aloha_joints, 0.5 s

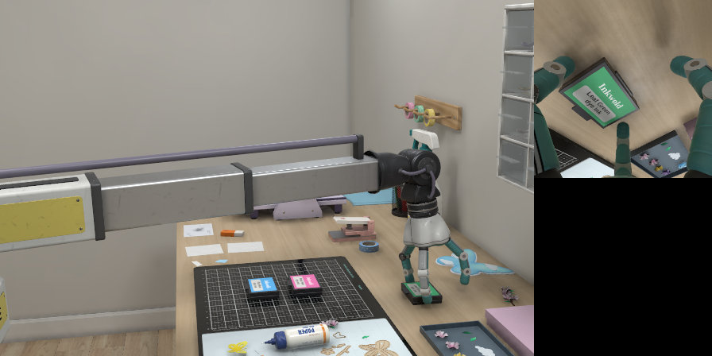R joints 77 237 237 -6 -83 76, 245 -923 25, -7 -14 -99, -88 -46 12, 111, tips 0 -64 146, 55 32 147, -55 32 147. Torso joints 538. Camera -968 -439 548, 97 -12 -22, -13 -99 -3
[1.336, 0.237, 0.237, -0.099, -1.451, 1.325, 0.78, 0.000, -0.064, 0.146, 0.055, 0.032, 0.147, -0.055, 0.032, 0.147, 0.538]

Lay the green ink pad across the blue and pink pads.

[1.342, 0.250, 0.250, -0.078, -1.557, 1.317, 0.79, 0.000, -0.063, 0.147, 0.055, 0.032, 0.147, -0.055, 0.032, 0.147, 0.539]
